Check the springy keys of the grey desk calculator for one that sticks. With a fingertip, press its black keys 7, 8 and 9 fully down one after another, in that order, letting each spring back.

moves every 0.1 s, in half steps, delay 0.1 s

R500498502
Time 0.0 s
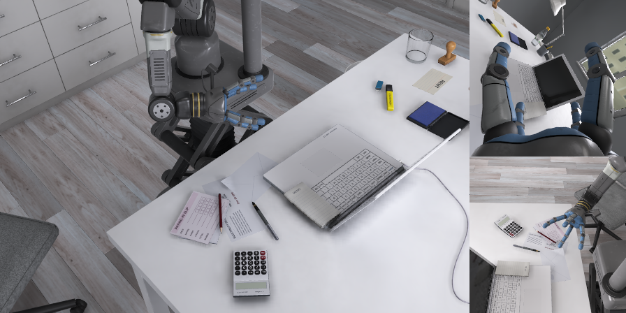C544 R502693495599510509509495401126t500427623i572500623m500572623r428500623e451626518

R501498492502506504500
R502498476505514508500
R505500454505522514500
R505504429507528518500
R506508415509530519500
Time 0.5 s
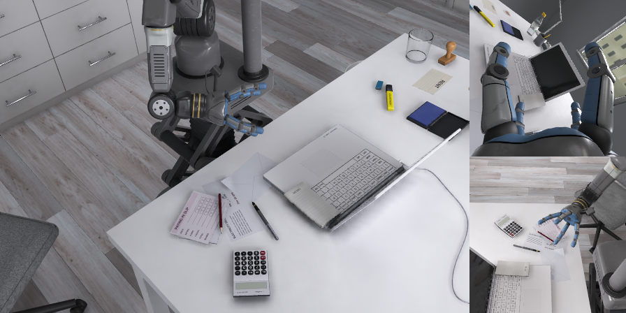C544 R503694486598518497497500400126t500427623i572500623m500572623r428500623e452624519

R504514414509532519500
R504518414509532519500
R504522414510532521500
R502526412510534521500
R502528410509534519500
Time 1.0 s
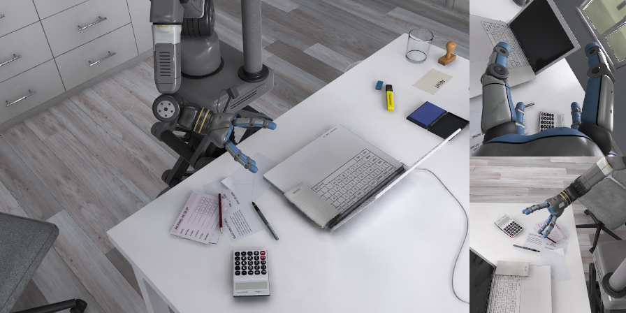C544 R504699461589537473468506405126t500427623i572500623m500572623r428500623e456624518

R502534410509532519500
R500538410508532522500
R500542410508534522500
R498546410510534521500
R498550410510532521500
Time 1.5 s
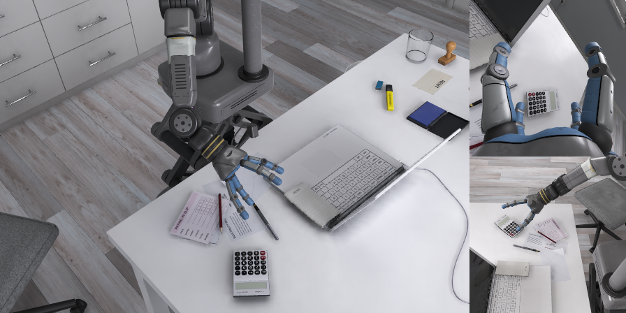C544 R503709438571553454443506418126t500427623i572500623m500572623r428500623e462631512

R498552412507532520500
R497546428507530518500
R496534448505524516500
R498518470503514510500
R499506490500506504500
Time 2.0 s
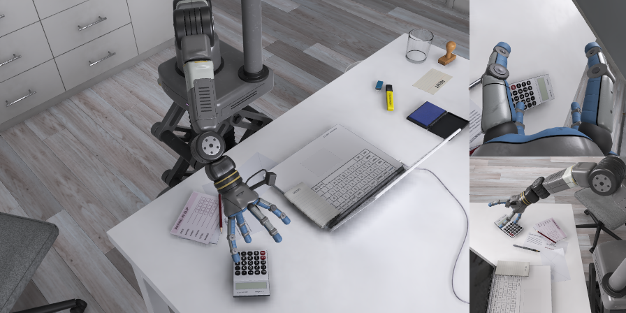C544 R502723415546568443422501438126t500427623i572500623m500572623r428500623e469645504

hold
hold
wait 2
R500496504
R500494506
hold
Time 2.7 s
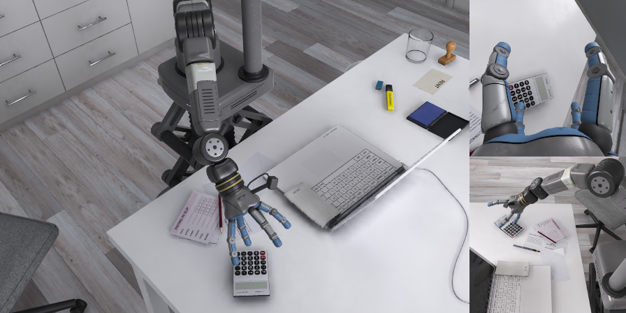C544 R502723414544569443421500439126t500427623i572500623m500572623r428500623e469646503

hold
R502500500
R509510487
R516522475
R518528473
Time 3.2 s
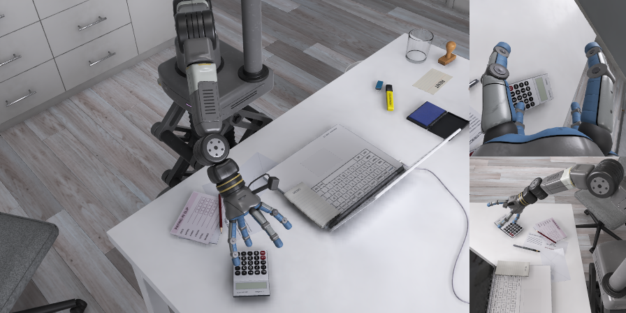C544 R502724413544569443421500439126t500427623i572500623m500572623r428500623e470648503

R515530479
R509530487
R506532494
R502530500
R498526504
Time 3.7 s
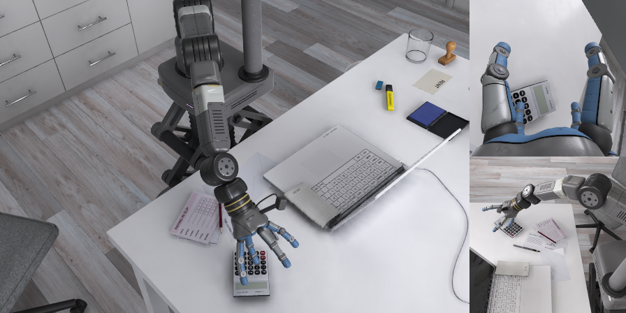C544 R506733408545569443421500439126t500427623i572500623m500572623r428500623e472661499

R498514504
R498502504
R500490500
R498476498r497500499
R486478501r497500499
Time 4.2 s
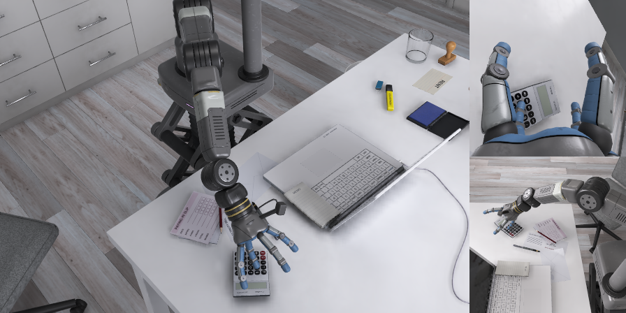C544 R506737407544569443421500439126t500427623i572500623m500572623r429500624e472664499

R476494504r499500500
R480510503
R492520505
R498512504
hold
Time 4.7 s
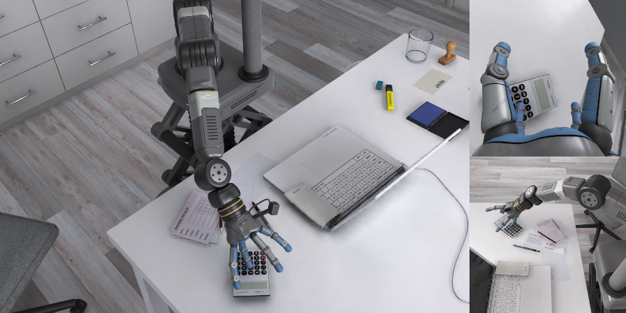C544 R502737407545569443421500439126t500427623i572500623m500572623r427500623e470663499

R502490500
R500478498r498500499
R488480499r498500499
R474494504r499500499
R480510505
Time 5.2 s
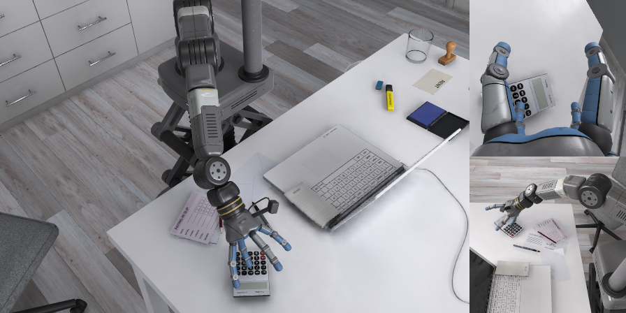C544 R501734407544569443421500439126t500427623i572500623m500572623r427500623e469661499

R492518505
R498514504
R498506504
hold
hold
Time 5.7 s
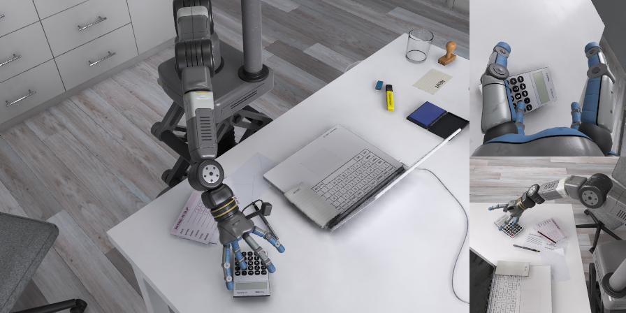C544 R498737408544569443421500439126t500427623i572500623m500572623r430500624e468663499

Rr496500499
hold
R502500502r495500498
R502488500r494500498
R500470502
R495448508r495500498
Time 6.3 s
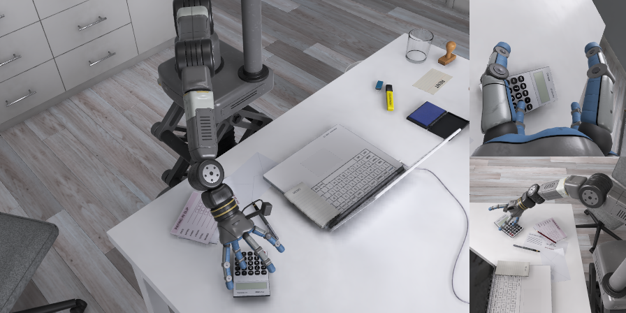C544 R498737408544569443421500439126t500427623i572500623m500572623r428500624e468662499

R487434519r501500500
R478426530
R473426538r503500501
R469432544
R465442545
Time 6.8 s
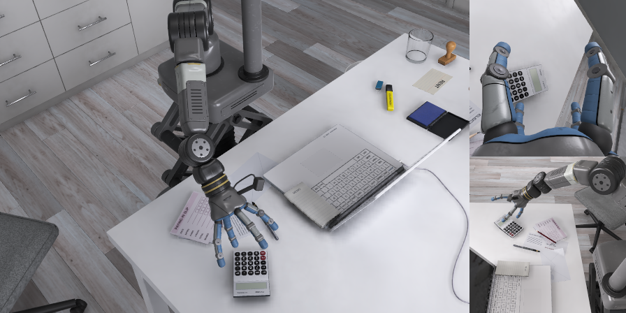C544 R494720413544569442421500439126t500427623i572500623m500572623r427500623e465644504

R471456538
R480470529
R489486517
hold
R500498502
